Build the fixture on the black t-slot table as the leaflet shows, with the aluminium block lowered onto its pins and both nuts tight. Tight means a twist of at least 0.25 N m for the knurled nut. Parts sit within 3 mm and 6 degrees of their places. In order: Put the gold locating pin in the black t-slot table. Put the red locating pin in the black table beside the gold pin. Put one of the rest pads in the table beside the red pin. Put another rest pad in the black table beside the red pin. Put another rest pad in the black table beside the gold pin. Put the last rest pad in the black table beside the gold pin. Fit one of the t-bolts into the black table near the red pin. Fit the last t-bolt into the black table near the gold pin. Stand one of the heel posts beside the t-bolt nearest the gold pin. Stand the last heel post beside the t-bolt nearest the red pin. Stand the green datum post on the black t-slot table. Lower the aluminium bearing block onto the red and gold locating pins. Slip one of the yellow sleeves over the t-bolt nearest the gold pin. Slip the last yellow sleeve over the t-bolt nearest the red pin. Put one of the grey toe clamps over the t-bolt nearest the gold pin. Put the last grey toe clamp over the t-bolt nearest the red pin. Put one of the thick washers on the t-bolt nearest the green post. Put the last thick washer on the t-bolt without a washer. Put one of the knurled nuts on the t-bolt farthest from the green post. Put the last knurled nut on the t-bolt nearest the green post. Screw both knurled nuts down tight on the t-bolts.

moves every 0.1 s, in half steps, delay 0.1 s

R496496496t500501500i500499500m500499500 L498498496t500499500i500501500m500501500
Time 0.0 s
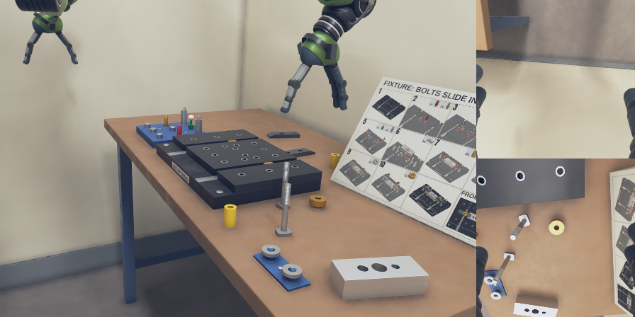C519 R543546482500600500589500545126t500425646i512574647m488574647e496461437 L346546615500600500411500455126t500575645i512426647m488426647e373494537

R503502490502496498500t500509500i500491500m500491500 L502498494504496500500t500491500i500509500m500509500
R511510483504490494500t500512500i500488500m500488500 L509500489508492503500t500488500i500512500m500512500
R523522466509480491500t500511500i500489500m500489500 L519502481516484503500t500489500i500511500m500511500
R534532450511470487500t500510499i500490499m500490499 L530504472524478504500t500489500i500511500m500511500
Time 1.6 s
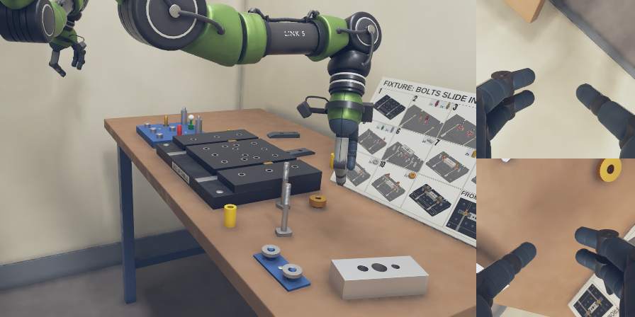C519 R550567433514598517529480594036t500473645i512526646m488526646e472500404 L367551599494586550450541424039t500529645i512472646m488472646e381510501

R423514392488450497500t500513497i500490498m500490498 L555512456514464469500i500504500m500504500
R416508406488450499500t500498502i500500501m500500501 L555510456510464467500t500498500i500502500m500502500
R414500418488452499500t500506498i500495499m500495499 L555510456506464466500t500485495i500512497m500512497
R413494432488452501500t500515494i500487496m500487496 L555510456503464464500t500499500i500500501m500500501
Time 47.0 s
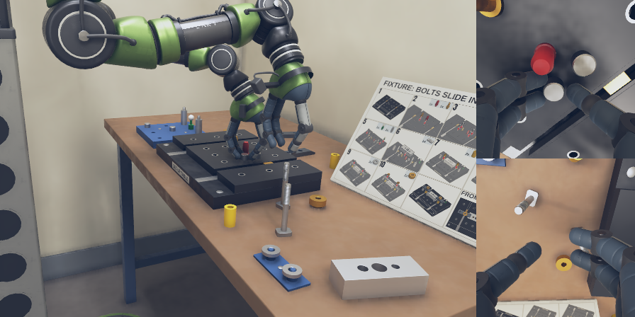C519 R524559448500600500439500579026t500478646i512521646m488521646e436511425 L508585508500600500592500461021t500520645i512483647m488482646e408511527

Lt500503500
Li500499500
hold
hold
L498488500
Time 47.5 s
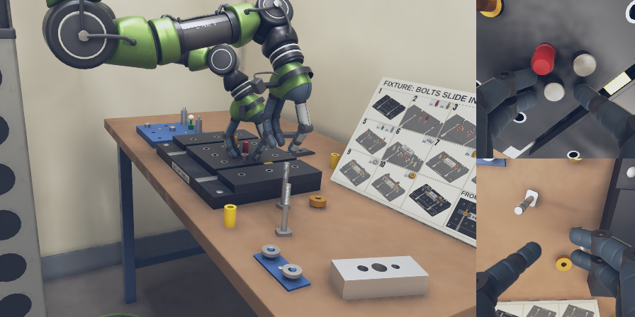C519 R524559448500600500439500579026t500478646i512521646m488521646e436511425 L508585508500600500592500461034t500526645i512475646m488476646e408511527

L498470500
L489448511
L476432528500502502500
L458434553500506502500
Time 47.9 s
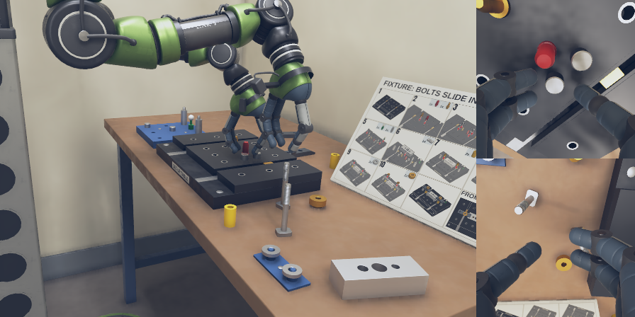C519 R524559448500600500439500579026t500478646i512521646m488521646e436511425 L507580509500600500592500461034t500526645i512475646m488476646e407511527

L440452578500508502500
L425476597500510500500
L418496606500512500500
L416506608500512500500
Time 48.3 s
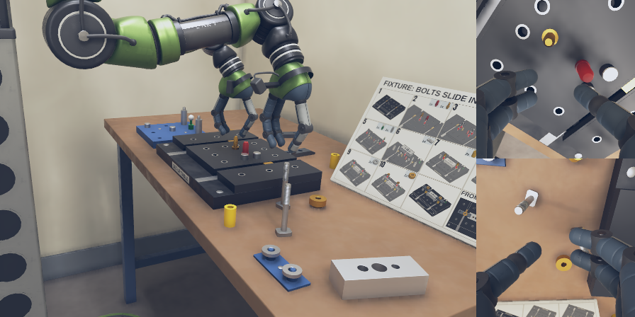C519 R524559448500600500439500579026t500478646i512521646m488521646e436511425 L500573519499600500590501457034t500526645i512475646m488476646e398512528

L418512606500512500500
L418514606500512500500
L418514606500512500500
L416514606500512500500
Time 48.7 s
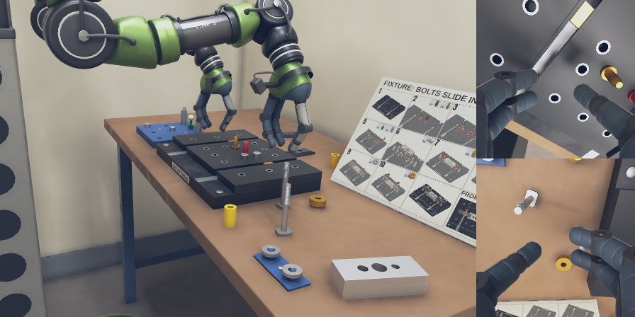C519 R524559448500600500439500579026t500478646i512521646m488521646e436511425 L485575538500600499587500450034t500526645i512475646m488476646e388511526

L416514606502512500500
L416514608502512500500
L416514608502512500500
L418518604502512502500
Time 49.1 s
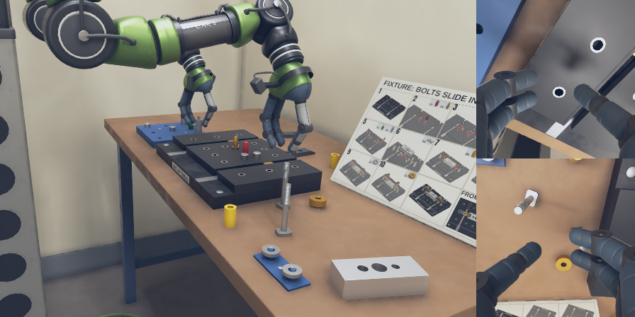C519 R524558448500600500439500579026t500478646i512521646m488521646e436511425 L472577556500600499583499445034t500526645i512475646m488476646e384510521

L425524597502510502500
L436530582502510502500
L454536561
L469532538
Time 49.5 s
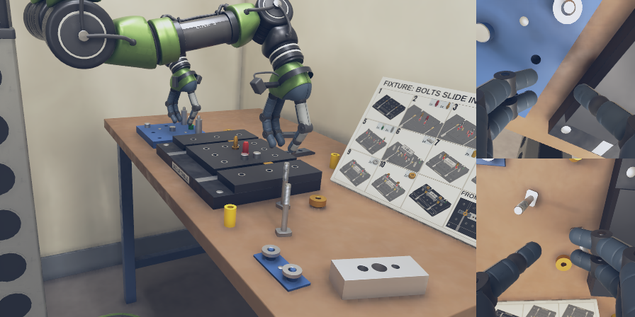C519 R524558448500600500439500579026t500478646i512521646m488521646e436511425 L460581571501600499580499440034t500526645i512475646m488475646e388511519

hold
hold
hold
L498500500500500500500
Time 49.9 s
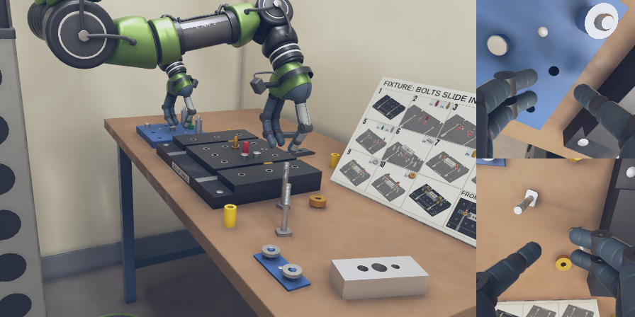C519 R524558448500600500439500579026t500478646i512521646m488521646e436511425 L458584574500600500579500439034t500526645i512475646m488475646e390511520

hold
hold
B500501500
L498500498 B500509500
B500524499
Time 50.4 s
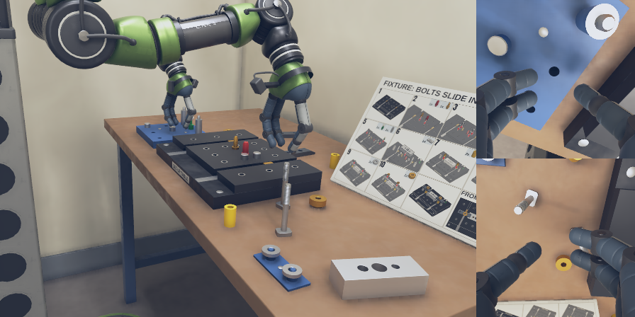C519 R524559448500600500439500579026t500478646i512521646m488521646e436511425 L458584575500600500579500439034t500526645i512475646m488475646e390511520

B501537498
B501540498
B501532499
B500518500
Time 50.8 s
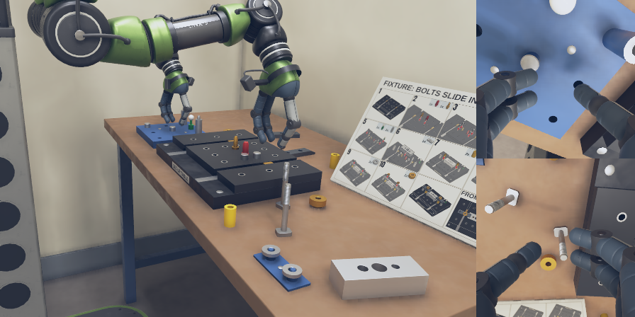C519 R519558459500600500440500580026t500478646i512521646m488521646e431511435 L453584585500600500579500439034t500526645i512475646m488475646e385511531

hold
hold
hold
hold
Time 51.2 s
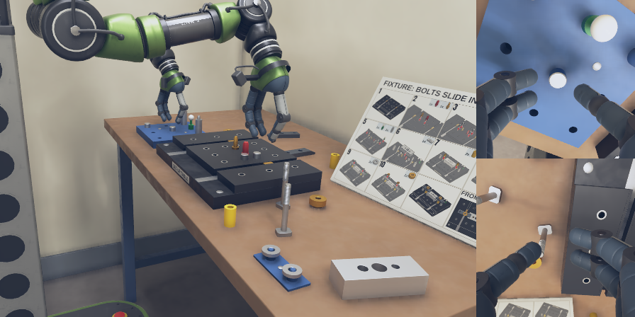C519 R516558463500600500440500580026t500478646i512521646m488521646e428511440 L450585589500600499579500439034t500526645i512475646m488475646e383511535

hold
hold
hold
hold
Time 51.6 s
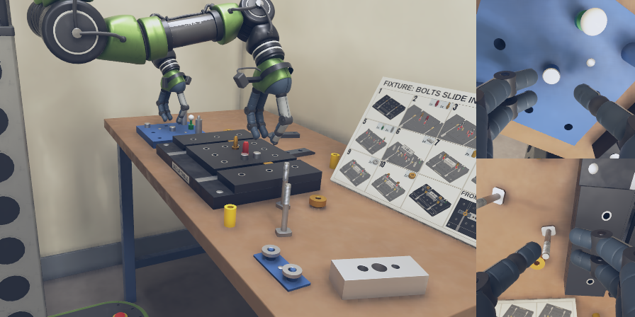C519 R517558463500600500440500580026t500478646i512521646m488521646e429511439 L451585589500600500579500439034t500526645i512475646m488475646e383511535

hold
hold
hold
hold
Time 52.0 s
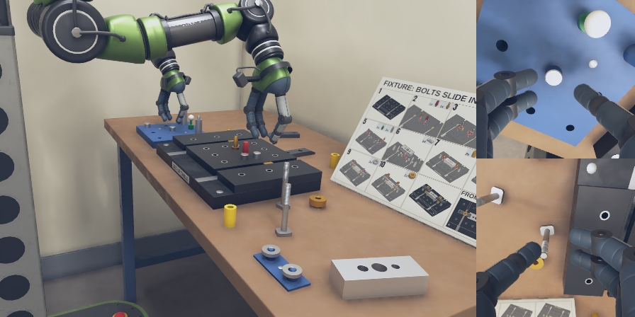C519 R517559463500600500440500580026t500478646i512521646m488521646e429511440 L451584589500600500579500439034t500526645i512475646m488475646e383511535

L498516502t500498500i500503500m500503500
L498532504t500496500i500505500m500504500
L498542502
L500540502t500499500i500501500m500501500
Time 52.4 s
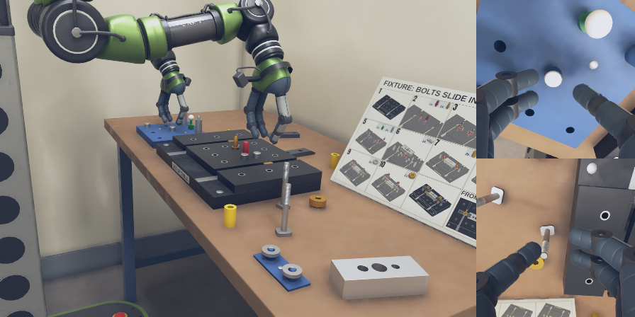C519 R517558463500600500440500580026t500478646i512521646m488521646e429511439 L450587589500600499579500439030t500524645i512477646m488477646e383511535

L500526500t500496499i500503499m500504499
L500514500t500499500i500501500m500501500
Lt500497499i500503499m500503499
Lt500502501i500499501m500499501
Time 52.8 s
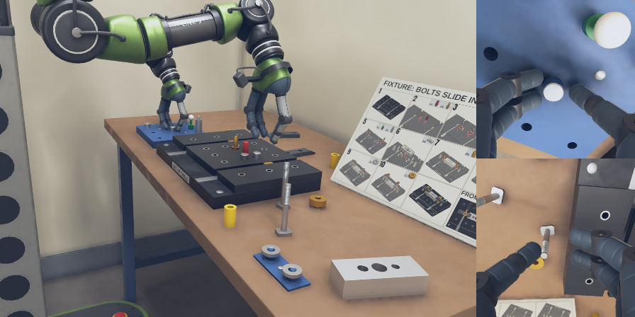C519 R517559463500600500440500580026t500478646i512521646m488521646e429511440 L451592590500600499579500439023t500521645i512480646m488481646e385511537

Lt500499500i500501500m500501500
Lt500495499i500503499m500504499
R503502488500498500500 Lt500492498i500506499m500506499
R510504469500492500500 Lm500505499
R520510439500484500500 Lt500495499i500505499m500504499
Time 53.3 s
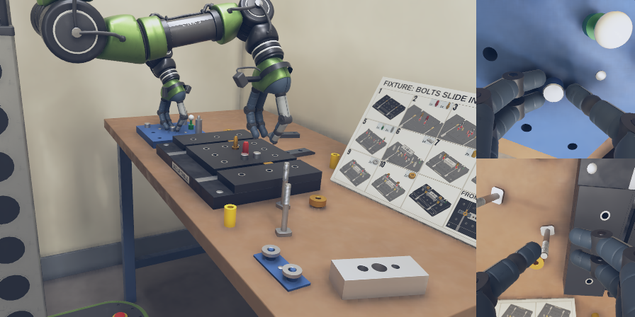C519 R517559463500600500439500580026t500478646i512521646m488521646e429511440 L451592590500600500579500439016t500517644i512483645m488484645e384511537

R530516412500476500500 Lt500496499m500504499
R536524392500472498500 Lt500496499i500504499m500505499
R538530384500470498500 Lt500496499
R533536396498472498500 L498490498
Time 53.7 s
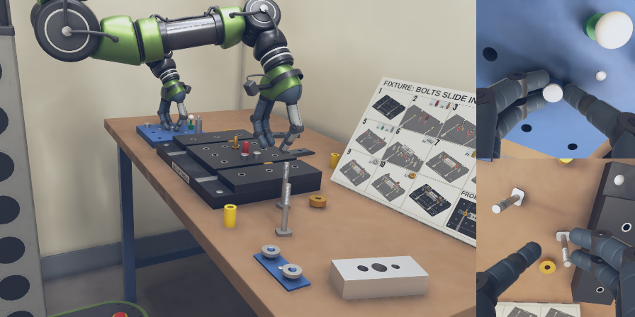C519 R521561451499600500431499572026t500478646i512521646m488521646e426510442 L451592590500600500579500439012t500515644i512486645m488486645e384511537

R526542422498478498500 L498474500t500495499
R516538451 L507452490i500504499
R508524474 L520432477500502498500m500505499
L541430455t500495498i500505499
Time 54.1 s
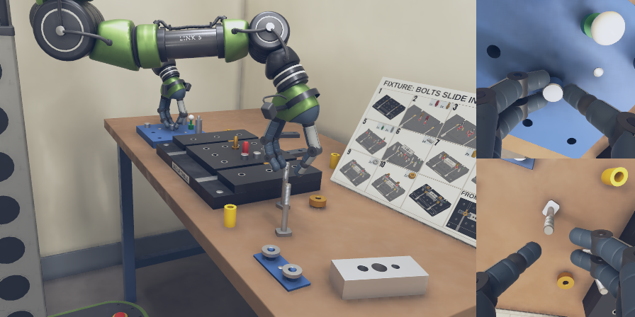C519 R526567437499600500422499563026t500478646i512521646m488521646e427510445 L451589589500600500579500439012t500515644i512486645m488486646e384511536

L563440430
L580460411500500500500
L593474402
R498500500 L597484399
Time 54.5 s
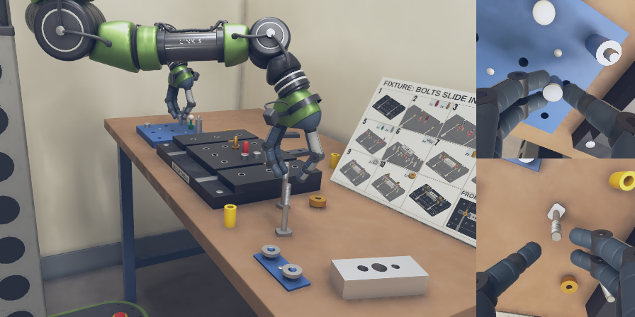C519 R527569436500600500422500562026t500478646i512521646m488521646e427510445 L459579580500600500579500438011t500514644i512486646m488486646e381511536

L597486399
L598488397
L598488397
L598490397
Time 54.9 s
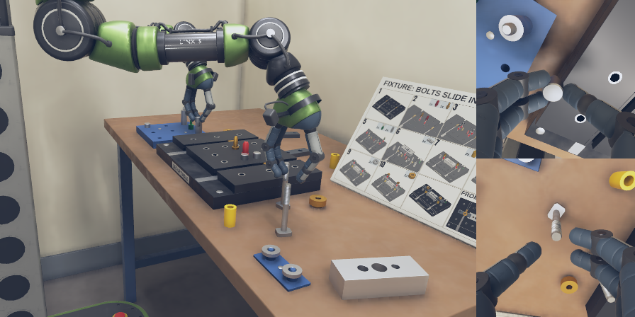C519 R527569436500600500422500562026t500478646i512521646m488521646e427510445 L475577564500600501579501438011t500514644i512486646m488486646e383511540

L598490397
L595494401
L589500406
L574510421
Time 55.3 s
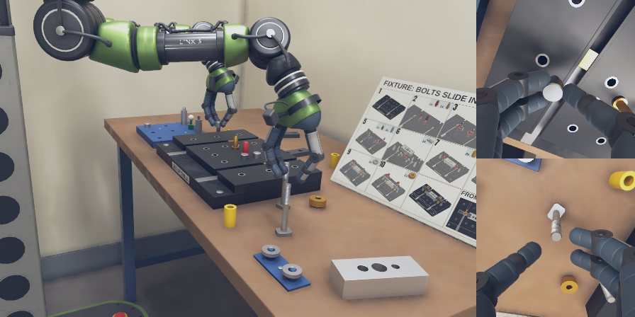C519 R527569436500600500422500562026t500478646i512521646m488521646e427510445 L491575548500600500579500438011t500514644i512486646m488486646e393512544

L554520442
L533522464
L513516483
hold
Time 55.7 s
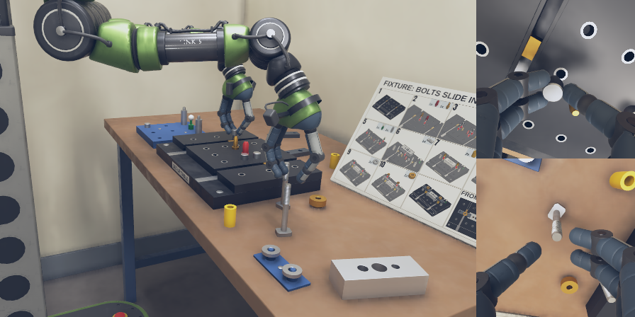C519 R527569436500600500422500562026t500478646i512521646m488521646e426510445 L502578537500600500579500438011t500514644i512486646m488486646e402511544

L498502498t500494498m500506498
hold
L498500500500502500500
hold
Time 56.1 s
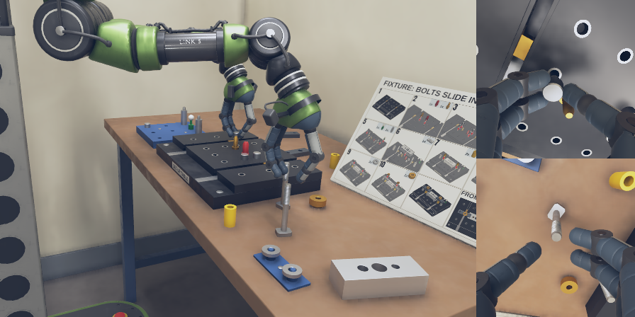C519 R527569436500600500422500562026t500478646i512521646m488521646e426510445 L502579536500600500579500438011t500514644i512486646m488486646e403511544

hold
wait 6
L498500500
L500504500502500504500
L502510502502500506500
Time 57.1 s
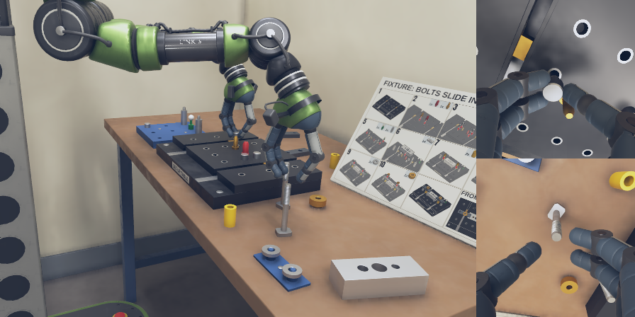C519 R527569436500600500422500562026t500478646i512521646m488521646e426510445 L503579536500600500578500438011t500514644i512486646m488486646e403511544

L502512502503500508500
L502512502
L500514500
L498514500
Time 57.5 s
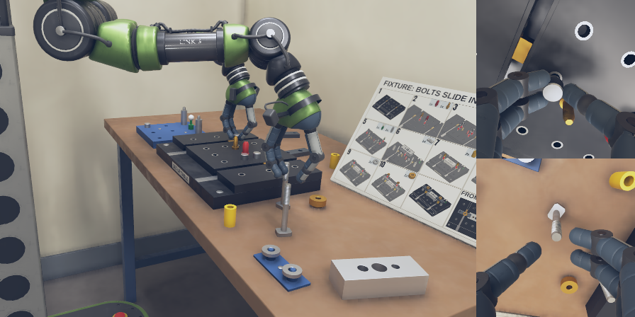C519 R527569436500600500422500562026t500478646i512521646m488521646e426510445 L503581537496600501578504438011t500514644i512486646m488486646e406510544

L498514500
L498514500
L498514500
R498498502
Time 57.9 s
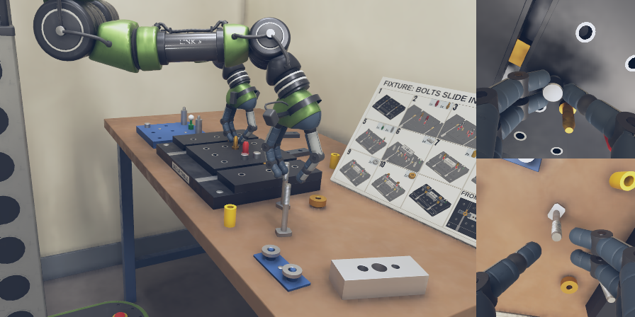C519 R527569436500600500422500562026t500478646i512521646m488521646e426510445 L503584537496600502578504438011t500514644i512486646m488486646e407510544

hold
L498500500
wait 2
Lt500497499i500503499m500504499
Lt500499500i500501500m500501500
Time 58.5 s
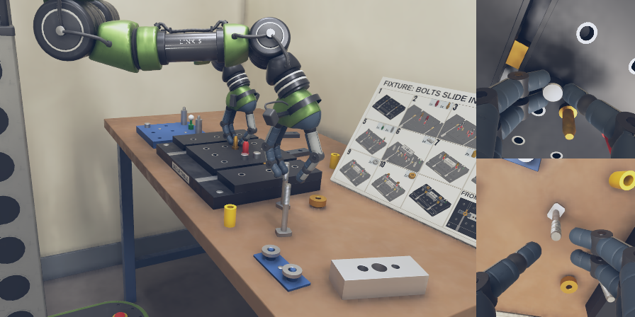C519 R527569436500600500422500562026t500478646i512521646m488521646e426510445 L503585537496600502578504438011t500514644i512486646m488486646e407510544

Lt500501500i500499500m500499500
Lt500503500i500497500m500497500
Lt500504500i500496500m500496500
Lt500507500i500493500m500492500
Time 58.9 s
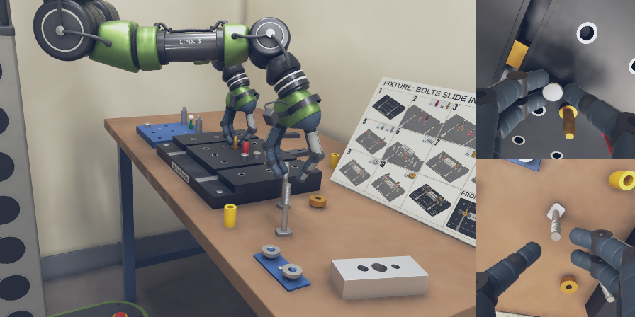C519 R527569436500600500422500562026t500478646i512521646m488521646e426510445 L503585537496600502578504438013t500515644i512485646m488485647e407510544

Lt500510501i500492500m500492500
Lt500511501
Lt500510501
Lt500508501
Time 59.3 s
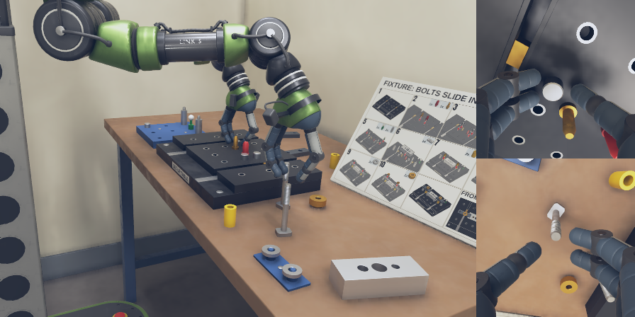C519 R527569436500600500422500562026t500478646i512521646m488521646e426510445 L503585537496600502578504438030t500524644i512477646m488477646e407510544

hold
Lt500504501
L498494502t500502501
L494476504
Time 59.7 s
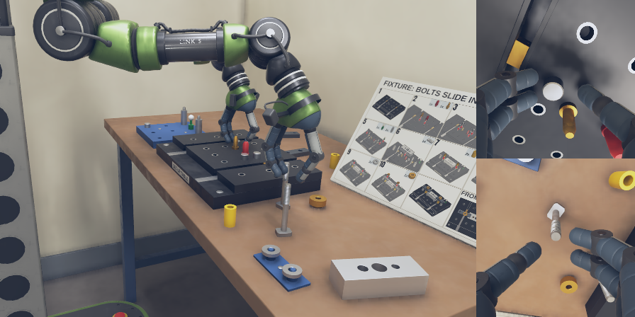C519 R527569436500600500422500562026t500478646i512521646m488521646e426510445 L503585537496600502578504438037t500530645i512476646m488476646e407510544

L481460515t500500501
L453456535500504498500t500496500
L424468559498508498500t500495500
R496498500 L400484577498510498500
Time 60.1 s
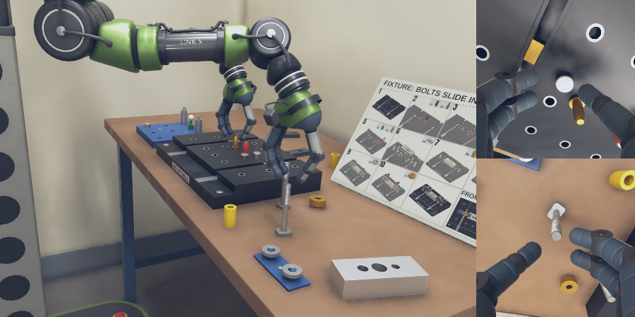C519 R527569436500600500422500562026t500478646i512521646m488521646e426510445 L499579540497600502578504437036t500529646i512476646m488476646e403511544

L392498587498510500500
L387506588500510500500
L387510588500510500500
L385512588500512500500
